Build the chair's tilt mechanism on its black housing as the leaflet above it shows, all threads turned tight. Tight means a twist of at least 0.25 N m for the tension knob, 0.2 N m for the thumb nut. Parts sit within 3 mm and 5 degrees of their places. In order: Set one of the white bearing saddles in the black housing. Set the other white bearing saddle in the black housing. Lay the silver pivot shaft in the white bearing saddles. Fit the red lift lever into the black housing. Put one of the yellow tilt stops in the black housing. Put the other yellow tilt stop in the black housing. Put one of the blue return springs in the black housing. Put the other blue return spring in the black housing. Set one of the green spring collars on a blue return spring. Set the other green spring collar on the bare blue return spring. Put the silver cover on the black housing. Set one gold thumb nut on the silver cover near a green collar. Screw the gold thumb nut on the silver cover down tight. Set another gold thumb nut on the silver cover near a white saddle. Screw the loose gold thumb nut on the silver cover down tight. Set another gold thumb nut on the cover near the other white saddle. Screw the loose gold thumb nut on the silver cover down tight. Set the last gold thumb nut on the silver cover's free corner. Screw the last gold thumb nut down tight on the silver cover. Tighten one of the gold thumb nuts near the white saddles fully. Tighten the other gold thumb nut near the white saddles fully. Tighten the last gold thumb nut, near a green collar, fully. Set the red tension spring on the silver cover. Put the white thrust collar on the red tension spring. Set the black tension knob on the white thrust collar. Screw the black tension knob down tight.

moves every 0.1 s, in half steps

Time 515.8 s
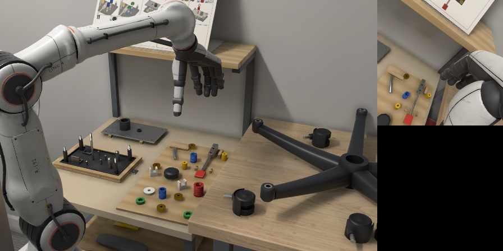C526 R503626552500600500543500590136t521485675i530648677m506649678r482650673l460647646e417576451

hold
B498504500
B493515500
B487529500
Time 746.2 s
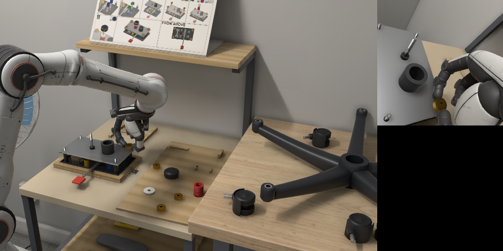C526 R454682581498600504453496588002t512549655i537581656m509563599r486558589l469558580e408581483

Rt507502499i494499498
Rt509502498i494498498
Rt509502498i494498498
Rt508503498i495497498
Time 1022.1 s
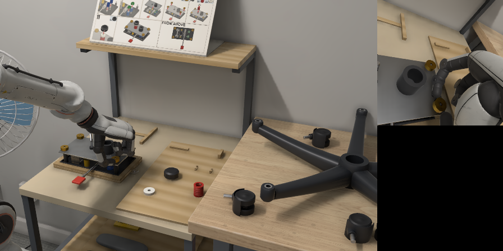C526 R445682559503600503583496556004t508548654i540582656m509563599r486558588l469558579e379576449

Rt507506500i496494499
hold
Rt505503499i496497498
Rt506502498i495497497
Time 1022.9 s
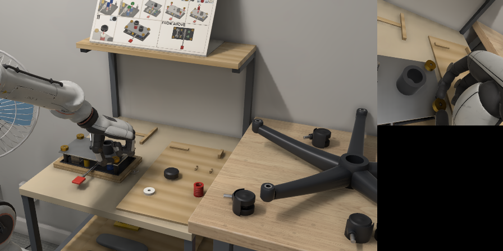C526 R445682559503600503583496556007t517546654i530584656m509563599r486558588l469558579e379576449

Rt508504498i496496498
Rt505499500i497500500
Rt503497500i499503500
Rt501495500i500505500
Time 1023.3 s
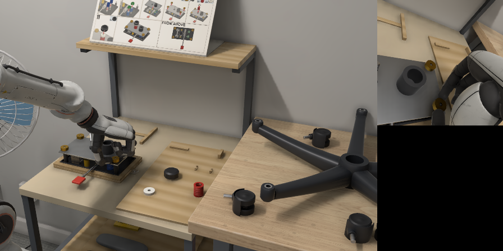C526 R445682559503600503583496556010t523543655i525586657m509563599r486558588l469558579e379576449

Rt499496500i502504500
Rt493499500i507501500
Rt488503500i512497500
Rt487506500i513494500
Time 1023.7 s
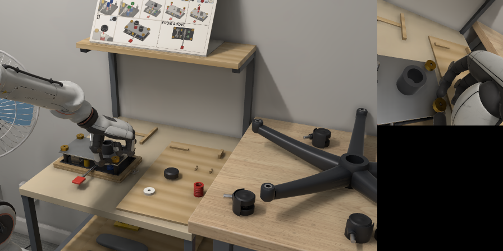C526 R445682559503600503583496556014t516541654i533589657m509563599r486558588l469558579e379576449

Rt492506499i508494499
Rt498507500i501494499
Rt503507499i496493498
Rt505508499i495493498
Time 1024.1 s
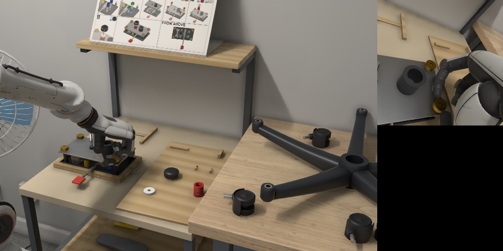C526 R445682559503600503583496556002t510549654i539581656m509563599r486558588l469558579e379576449

Rt505504499
Rt505503499
Rt505503499i496497498
Rt506502499
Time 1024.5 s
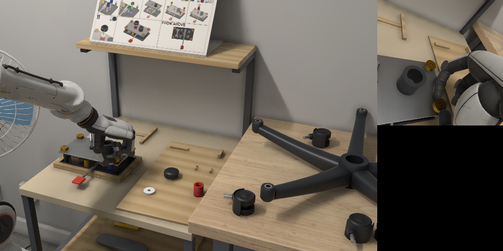C526 R445682559503600503583496556002t512549655i536581656m509563599r486558588l469558579e379576449

Rt507502499i495497498
Rt508502498i496497498
Rt508503498i495497498
Rt508503498
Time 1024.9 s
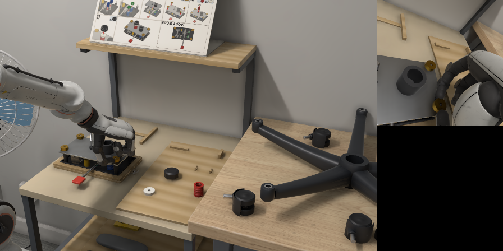C526 R445682559503600503583496556006t515546654i531583657m509563599r486558588l469558579e379576449

hold
Rt503498500i499502499
Rt501495500i500505499
Ri501505500
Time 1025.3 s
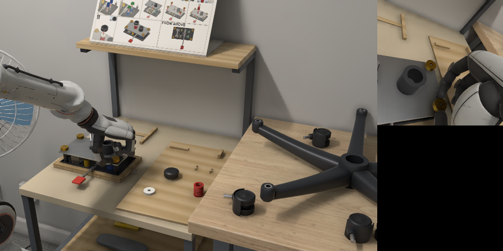C526 R445682559503600503583496556011t518542654i530587656m509563599r486558588l469558579e379576449

Rt497498500i504502500
Rt493501500i507498500
Rt491504500i508496500
Rt493505500i507495500
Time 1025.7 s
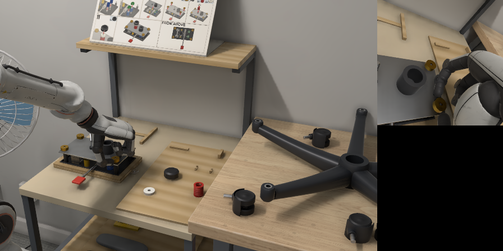C526 R445682559503600503583496556009t510544654i539585656m509563599r486558588l469558579e379576449

Rt498505500i502495500
Rt503506499i498494499
Rt505508499i495493498
Rt506506499
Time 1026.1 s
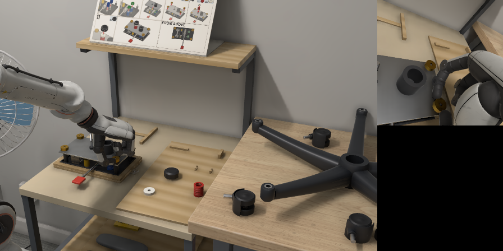C526 R445682559503600503583496556001t510549654i539580656m509563599r486558588l469558579e379576449

hold
Rt504504499
Rt504504499i497496498
hold
Rt505503498i497496497
Ri497496497
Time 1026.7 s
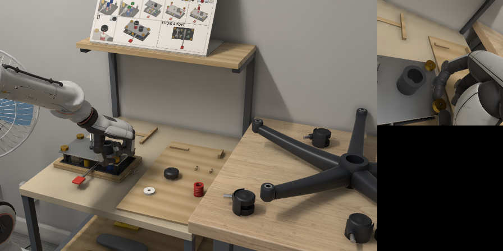C526 R445682559503600503583496556002t512549654i537581656m509563599r486558588l469558579e379576449

hold
Rt505504499i497496498
Rt501499500i499501500
Rt499497500i501503500
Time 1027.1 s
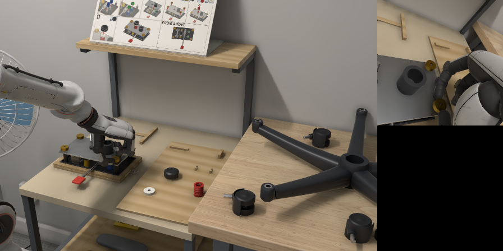C526 R445682559503600503583496556004t512547654i536583657m509563599r486558588l469558579e379576449

Rt498496500i503504500
Ri503502500
Rt498499500i503500500
Rt497501500i503499500
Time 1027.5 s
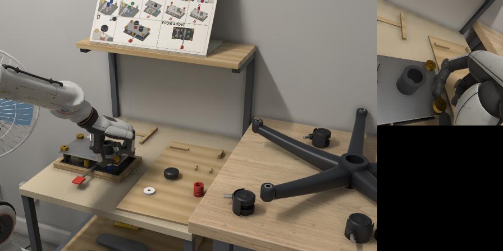C526 R445682559503600503583496556009t510544654i540585656m509563599r486558588l469558579e379576449

Rt497502500i502498500
Rt499503500i501497500
Rt502505500i498495499
Rt505507499i496494498
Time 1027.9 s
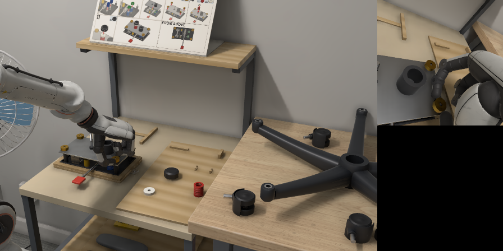C526 R445682559503600503583496556002t509549654i540581656m509563599r486558588l469558579e379576449

Rt506507499i495494498
Rt505504499
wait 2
Rt504504499
Ri497496498
hold
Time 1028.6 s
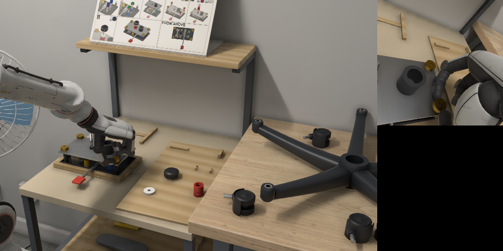C526 R445682559503600503583496556002t511549655i538581657m509563599r486558588l469558579e379576449

Rt505504499
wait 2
Rt502503498i499497498
Rt499499499i501501499
Rt497496500i503503500
Rt499496500i501504500
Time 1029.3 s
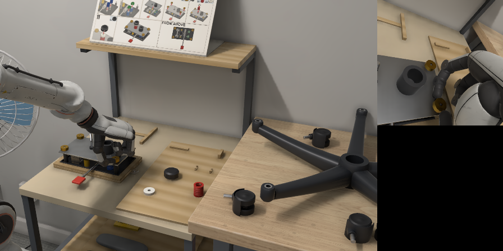C526 R445682559503600503583496556004t510547654i538583656m509563599r486558588l469558579e379576449

Rt504494500i497505500
Rt510494500i491505500
Rt513495500i489504500
Rt499501500i501500500
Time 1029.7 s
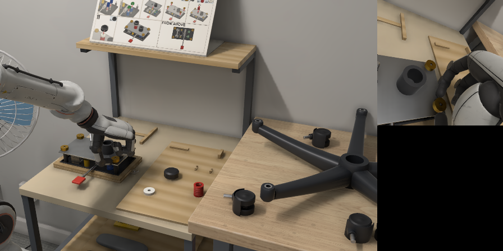C526 R445682559503600503583496556015t519540654i530589656m509563599r486558588l469558579e379576449

Rt501501500i499502500m500499503r500499502l500499501
Rt505501500i495503500m500499507r500498505l501498504
Rl501498504
Rt504497500i496504500r500500503l501499504
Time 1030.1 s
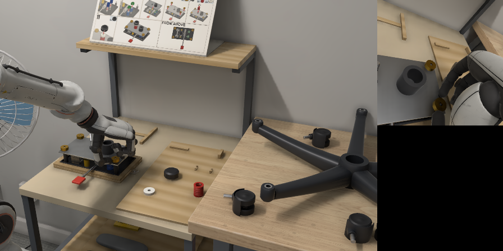C526 R445682559503600503583496556015t523541654i526592657m509562605r486557592l470556583e379576449

Rt501496500i498504500l500500502
Rt500497500
hold
hold
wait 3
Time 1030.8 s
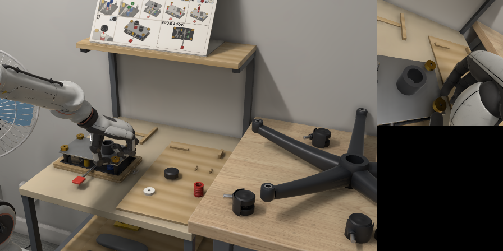C526 R445682559503600503583496556020t524537654i524596657m509562606r486557594l470555584e379576449

R500486500t500499500i500501500
R500474500
R500474500t499497500i499503500
R500486497
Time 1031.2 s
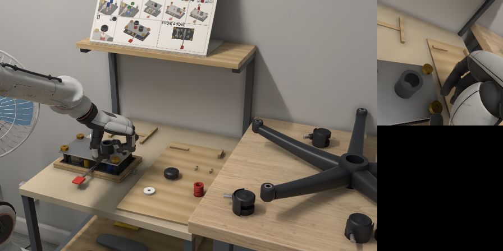C526 R445678559503600503583495556023t524536654i524597657m509562606r486557594l470555584e378576447

hold
hold
hold
Rt500499502i500502503m499500501
Rt501492511i500512513m499501516
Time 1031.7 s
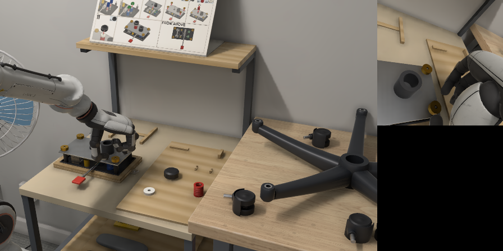C526 R445677559503600503583496556027t523533656i523601659m509562607r486557594l470555584e378576447

R500498500t500478520i503530520m498513544
Rt502459518i504541515m499553564
Rt499461508i507532505m501581550
Rt497476500m502568522
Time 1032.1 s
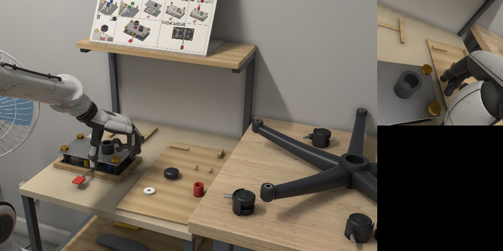C526 R445677559503600503583496556127t524489677i529646678m508629678r486557594l470555584e378576447

Rt497491498i506504499m501531502
Rm501511499
hold
R500494500499502502500t500506501i501492501m500493500
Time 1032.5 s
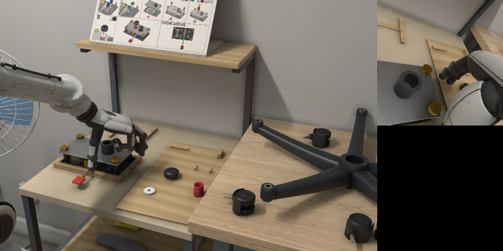C526 R445677559503600503583496556136t521485675i534648677m509649678r486557594l470555584e378576447

R497484500497502503500t500512501i500486501m500487500
R496478502496500505500t500515501i500486500m500487500
R496476502t500513500i500489500m500488500
R497484500497500503500t500513500i500488500m500487500
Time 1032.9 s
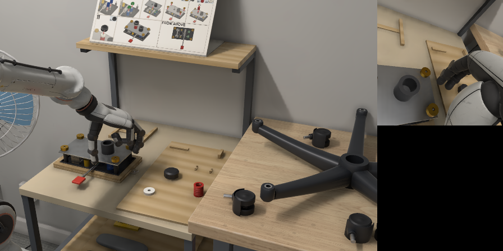C526 R444672559501600501583499555106t522503677i534629678m509630678r486557594l470555584e378576447

Rt500513500i500487500m500488500
R500498500t500513500i500488500m500488500
Rt500511500i500488500m500488500
Rt500510500i500488500m500488500
